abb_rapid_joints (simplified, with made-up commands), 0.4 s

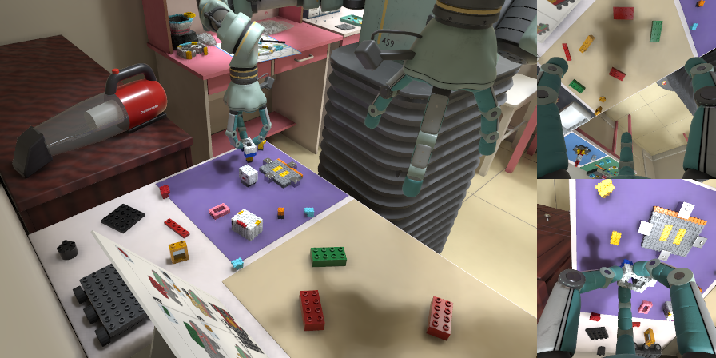R joints 81 36 -86 115 -132 107 145, 441 -128 83, 1 5 -100, 19 98 5, 19, tips 0 -13 143, 18 7 145, -19 8 145. L joints 121 53 -100 96 -116 128 -92, 471 324 321, 0 0 -100, 0 -100 0, 142, tips 0 82 147, 71 -41 147, -71 -41 147. Torso joints 304. Base. Camera 860 542 577, -47 -64 -61, -82 57 2
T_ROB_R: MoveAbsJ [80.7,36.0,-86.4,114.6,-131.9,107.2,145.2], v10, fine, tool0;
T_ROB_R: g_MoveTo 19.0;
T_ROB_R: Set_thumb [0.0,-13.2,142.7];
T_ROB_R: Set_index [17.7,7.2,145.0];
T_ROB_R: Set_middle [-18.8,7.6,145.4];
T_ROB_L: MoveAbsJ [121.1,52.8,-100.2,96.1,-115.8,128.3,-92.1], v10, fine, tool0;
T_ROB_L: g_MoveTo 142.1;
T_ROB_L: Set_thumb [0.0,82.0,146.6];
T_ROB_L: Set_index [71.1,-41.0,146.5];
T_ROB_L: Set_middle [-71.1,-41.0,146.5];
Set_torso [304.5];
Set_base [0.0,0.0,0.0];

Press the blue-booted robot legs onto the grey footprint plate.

T_ROB_R: MoveAbsJ [75.6,31.1,-88.4,123.3,-137.0,103.8,147.2], v300, fine, tool0;
T_ROB_R: g_MoveTo 4.2;
T_ROB_R: Set_thumb [0.0,-8.2,140.7];
T_ROB_R: Set_index [-5.3,3.0,134.0];
T_ROB_R: Set_middle [5.2,0.6,132.4];
